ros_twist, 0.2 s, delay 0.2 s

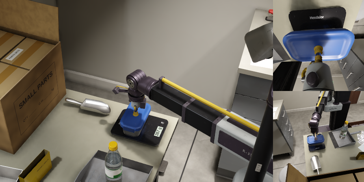R 341 671 80, 0 0 -100, 98 18 0, 40. Camera -874 255 1306, 72 25 -65, 34 -94 2

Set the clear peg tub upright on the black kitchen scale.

twist: {linear: {x: 0.048, y: -0.089, z: 0.054}, angular: {x: 0.00, y: 0.00, z: 0.00}}
gripper: {position: 0.040}
